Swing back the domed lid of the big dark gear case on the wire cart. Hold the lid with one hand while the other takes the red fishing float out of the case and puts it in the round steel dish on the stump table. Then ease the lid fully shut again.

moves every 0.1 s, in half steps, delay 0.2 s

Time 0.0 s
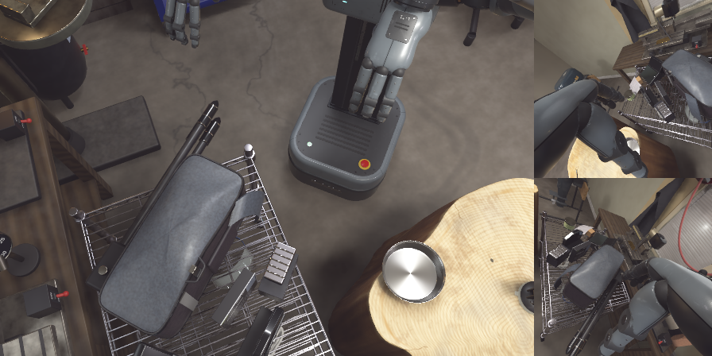C566 R462674414500600501460501408096t517487622i529606624m506607625r482607621e450664513 L539656363499600500539500592096t517513622i529394623m506393625r482393621e632647385

hold
R500504500 L500504500
R500516500e500516500 L500516500e500516500
R500530500e500530500 L500530500e500532500
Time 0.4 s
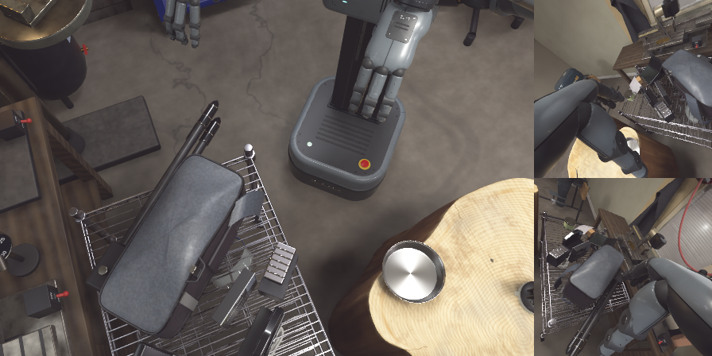C566 R462675414500600501460501408096t517487622i529606624m506607625r482607621e450664513 L539656363499600500539500592096t517513622i529394623m506393625r482393621e632647385

R500542500e500542500 L500542500e500540500
R500550500e497550500 L500550500e504544499
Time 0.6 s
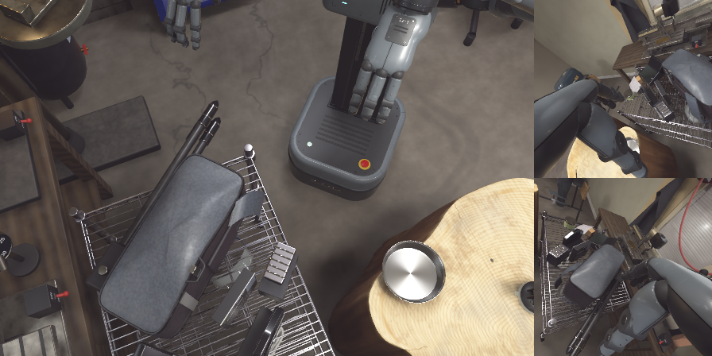C566 R462678414500600501460501408096t517487622i529606624m506607625r482607621e450668513 L539659363499600500539500592096t517513622i529394623m506393625r482393621e633651385

R500550500e497550500 L500550500e502546499
R500544500e500544500 L500544500e500544500
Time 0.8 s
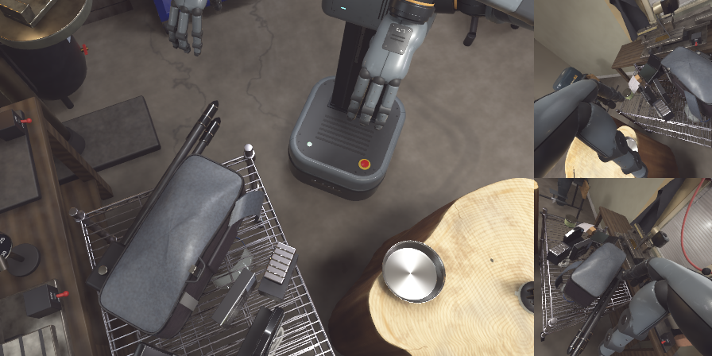C566 R462682414500600501460501408096t517487622i529606624m506607625r482607621e450671513 L539664363499600500539500592096t517513622i529394623m506393625r482393621e633653385

R500540500e500540500 L500540500e500542500
R501540502e500540500 L500540500e500540500
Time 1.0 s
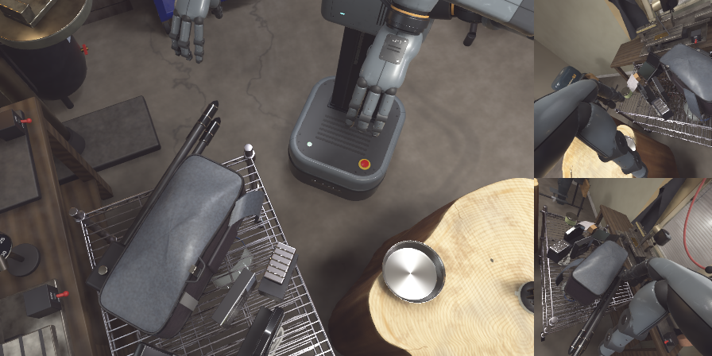C566 R462688414500600500460501408096t517487622i529606624m506607625r482607621e450676513 L539669362499600500539500592096t517513622i529394623m506393625r482393621e633658385

R501540502e500540500 L500540500e500540500
R500540500e500538500 L501538502e500540500
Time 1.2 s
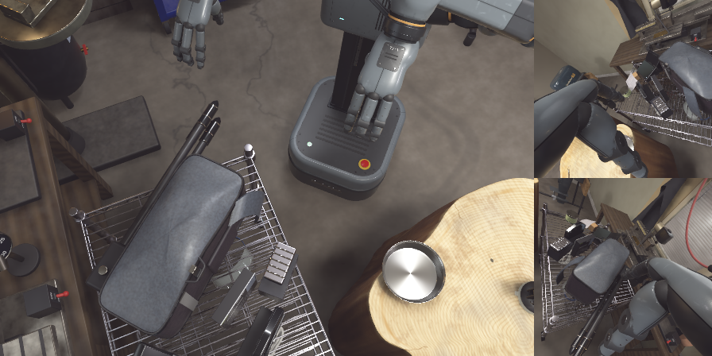C566 R462692414500600500460501408096t517487622i529606624m506607625r482607621e450681513 L539674362499600500539500592096t517513622i529394623m506393625r482393621e633663385

R500536500e500536500 L501536502e500538500
R500532500e502534499 L500534500e498536501
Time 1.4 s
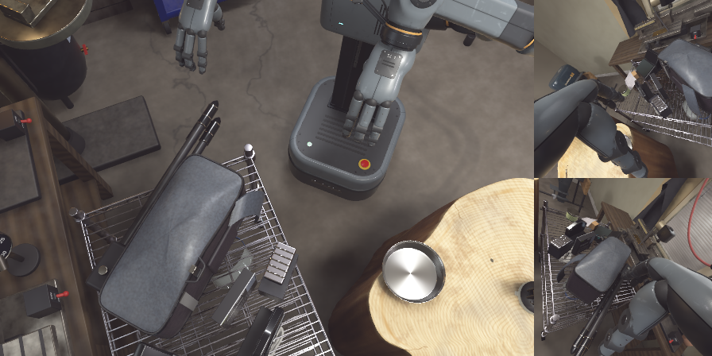C566 R462697414500600501460501408096t517487622i529606624m506607625r482607621e450686513 L539678362499600500539500592096t517513622i529394623m506393625r482393621e633667385

R500524500e504526499 L500526500e497534502
hold
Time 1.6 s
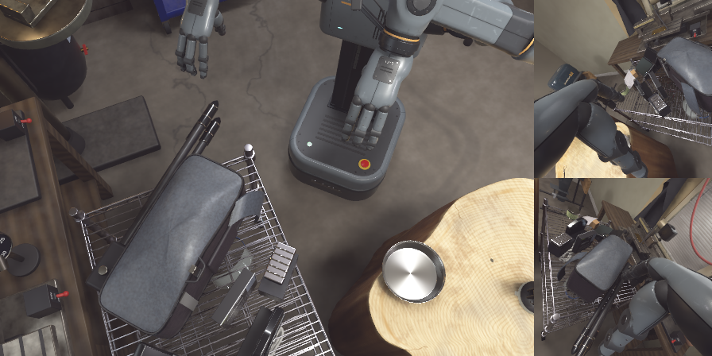C566 R462701414500600501460501408096t517487622i529606623m506607625r482607621e450690513 L539682363499600500539500592096t517513622i529394623m506393625r482393621e633672385

R500502500
hold
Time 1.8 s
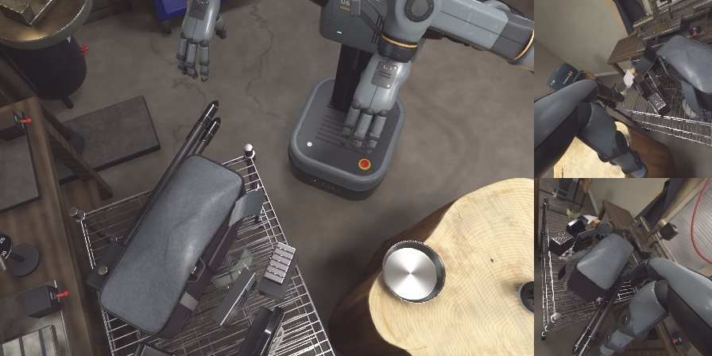C566 R462703414500600501460501408096t517487622i529606624m506607625r482607621e450693513 L539685363499600500539500592096t517513622i529394623m506393625r482393621e633675385

hold
hold
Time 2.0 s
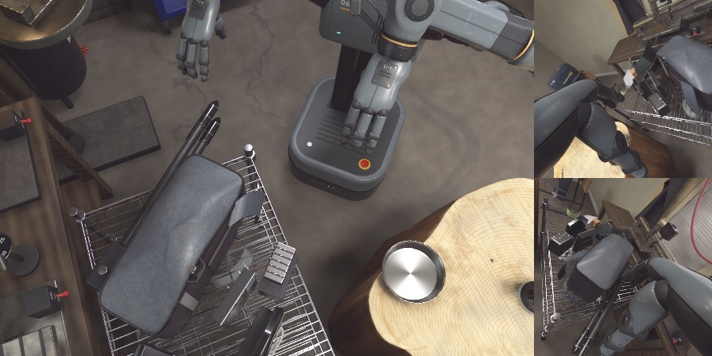C566 R462703414500600501460501408096t517487622i529606624m506607625r482607621e450693513 L539684363499600500539500592096t517513622i529394623m506393625r482393621e632676385

hold
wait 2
Re493510495
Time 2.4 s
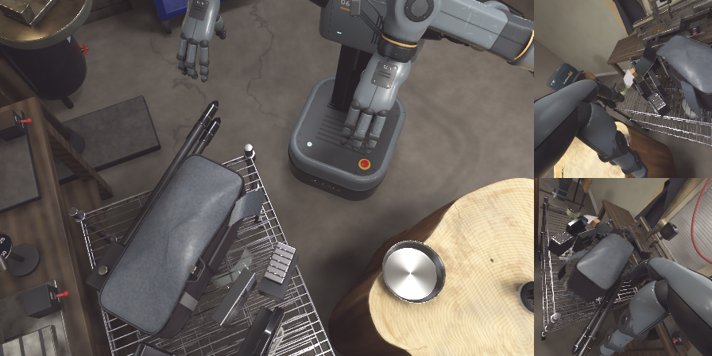C566 R462703414500600501460501408096t517487622i529606623m506607625r482607621e450693513 L539684363499600500539500592096t517513622i529394623m506393625r482393621e632676385

hold
Re489516486
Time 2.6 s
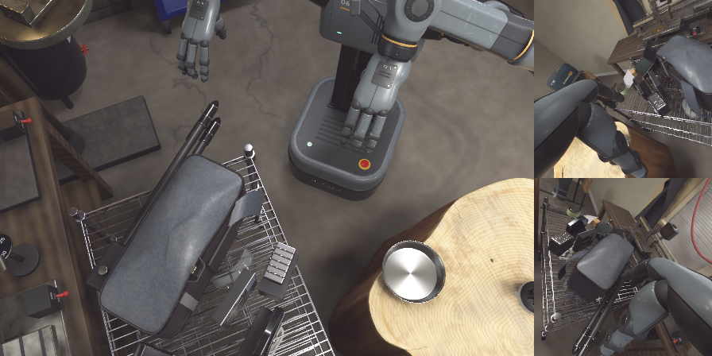C566 R462703414500600501460501408096t517487622i529606623m506607625r482607621e450693513 L539684363499600500539500592096t517513622i529394623m506393625r482393621e632676385

Re485524484
R502500493498500501500t500503501i500497501m500496500r500496500e488516481
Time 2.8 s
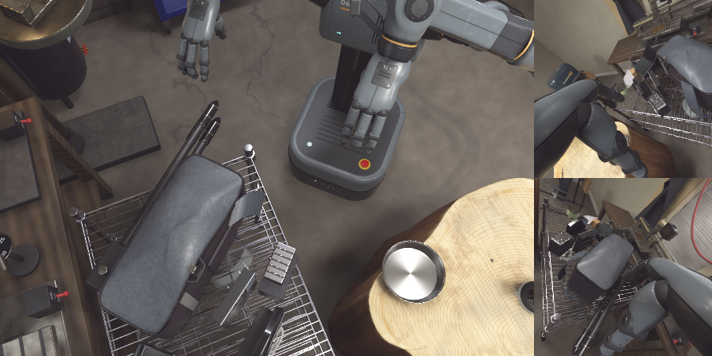C566 R462703414500600501460501408096t517487622i529606623m506607625r482607621e449694512 L539684363499600500539500592096t517513622i529394623m506393625r482393621e632676385

R503506475495504504500t500509502i499491501m500491500r501491500e494500482
R504510453491508505500t500511501i499489501m500488500r501488500
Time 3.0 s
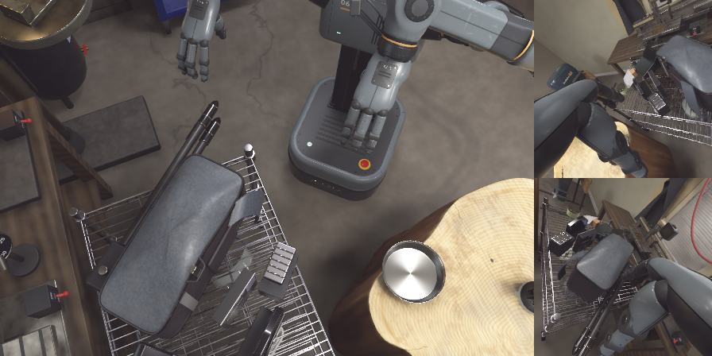C566 R462703413500600500460500408096t517487622i529606624m506607625r482607621e448697510 L539684363499600500539500592096t517513622i529394623m506393625r482393621e632676385

R504516431487512506500t500511501i499488500m500488500r501489500
R505520412483514508500t500509500m500494500r501494500
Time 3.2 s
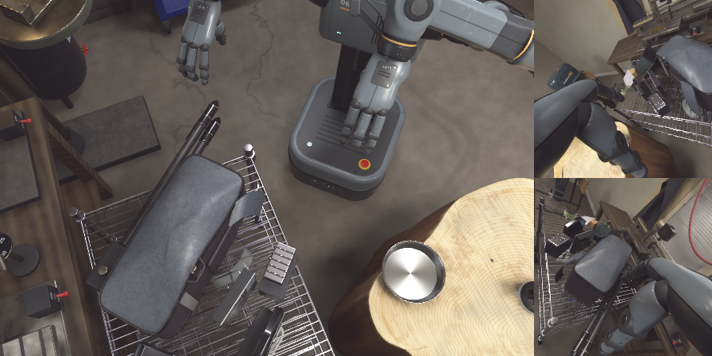C566 R462704410499600498458498409090t517493624i528599625m506601625r483600621e447697508 L539684363499600500539500592096t517513622i529394623m506393625r482393621e632676385

R506522401479514509500t500511501i500494501m500497500r501494500
R509522399477516510500t500502500i500498500m500497500r500498500
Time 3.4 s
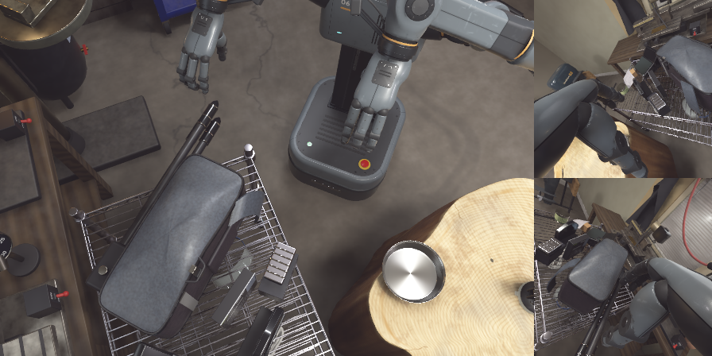C566 R463706401496600493454492412076t517500624i528592625m506593625r483593621e445699502 L539684363499600500539500592096t517513622i529394623m506393625r482393621e632676385

R510522400477516510500t500503500i500497500m500498500r500497500
R509522399477516510500t500515499i499491500m500495500r500498500
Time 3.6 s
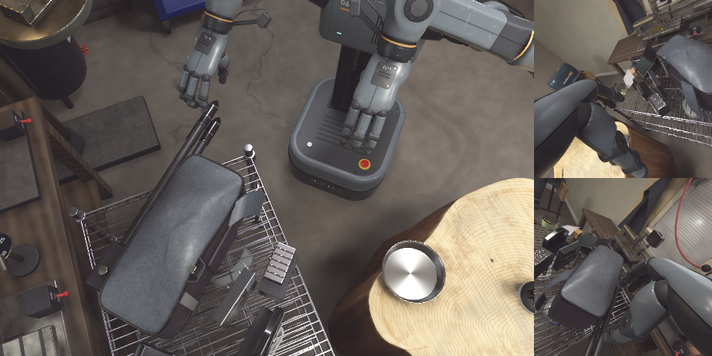C566 R463709390492599486449484415069t517506624i527589625m506592625r484590621e442703491 L539685362500600500539500592096t517513622i529394623m506393625r482393621e632676385

R508524397477516510500t500500499i500499500m500498500
R506524398479516512500i500502500
